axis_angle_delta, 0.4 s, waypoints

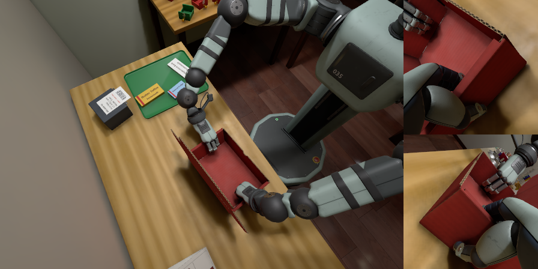R 557 -140 28, -1 19 -98, 5 98 19, 21, tips 12 27 103, 18 60 105, 3 61 106, -10 62 102. L 574 96 25, 4 25 -97, -3 97 25, 4, tips 13 -31 103, 19 -47 103, 4 -48 102, -10 -47 101. Base. Camera 731 77 759, -20 -33 -92, -82 57 -3

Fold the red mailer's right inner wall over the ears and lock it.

right position: 0.2 -0.2 0.3; rotation: 0.82 0.11 -0.56 2.4; gripper: 0.5; thumb: 0.3 1.6 -0.5; index: -0.1 -1.5 -0.4; middle: 0.0 -1.2 -0.4; ring: 0.0 -0.4 -0.1
left position: -0.1 0.5 -1.1; rotation: 0.79 0.50 0.36 1.0; gripper: 0.0; thumb: 0.5 -3.4 -2.1; index: -0.2 1.6 -0.7; middle: 0.0 0.7 -0.2; ring: 0.0 0.3 -0.1
base: 0.0 0.0 0.0
